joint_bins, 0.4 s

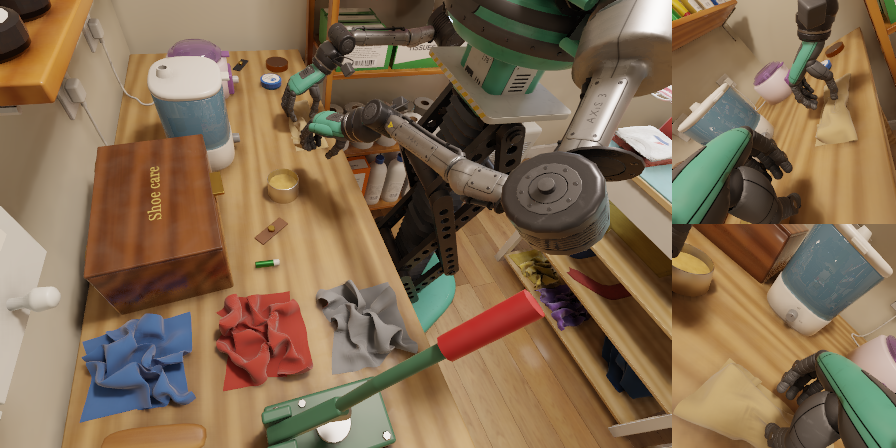R joints -25 20 -2 122 13 -58 5, 343 -234 53, -1 -1 -100, 99 12 -2, 36, tips 15 21 124, 21 72 125, 4 72 125, -13 71 122, -27 74 109. L joints 45 46 -90 119 13 -34 43, 330 -24 102, 14 -19 -97, -56 79 -24, 24, tips 15 -27 125, 21 -67 126, 4 -67 125, -13 -67 122, -27 -69 109. Torso joints 439. Base. Camera 492 596 614, -21 -59 -78, -97 22 10

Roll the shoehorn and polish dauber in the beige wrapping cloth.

138 128 126 121 130 122 128 62 128 131 128 128 123 128 128 123 128 128 122 128 128 123 128 128 128 128 128 128 128 128 64 128 128 128 128 128 128 128 128 128 128 128 128 128 128 128 128 128 128 128
